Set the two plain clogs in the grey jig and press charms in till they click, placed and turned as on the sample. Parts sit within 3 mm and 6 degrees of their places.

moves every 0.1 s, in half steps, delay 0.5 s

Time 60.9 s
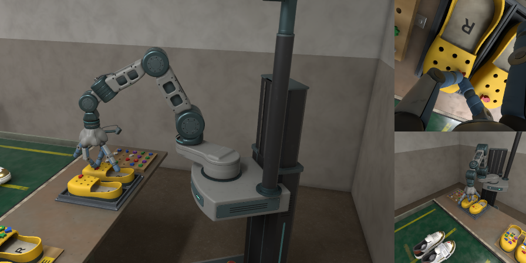C522 R398665561500600500449500414000t500493657i613500648m500507657r388500648e459563568

R502526501i495500503r504500502
Ri494500503r505500502
R500526500m500488493
Rr504500502
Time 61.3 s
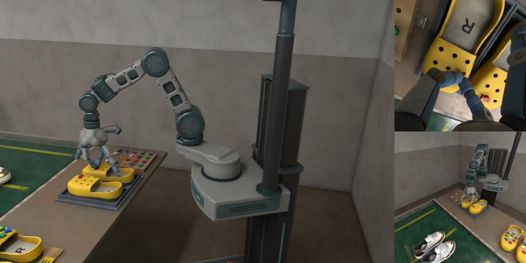C522 R398665561500600500449500414000t500493657i608500651m500507657r395500652e459563568

Ri497500501
hold
R500514500
R500498500
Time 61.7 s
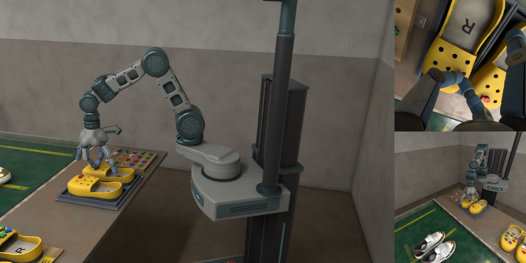C522 R398665561500600500449500414000t500494657i601500654m500507657r400500654e459563568

R508484517500502500500t500506497i503500499m500490495r498500499
R521474549500508500500t500497499i512500494m500499498r488500493
R537478583500514500500t500488500i520500488m500510500r479500487
R545492608500518500500t500485500i516500490m500513500r481500487
R550498618500522500500i514500490r486500490
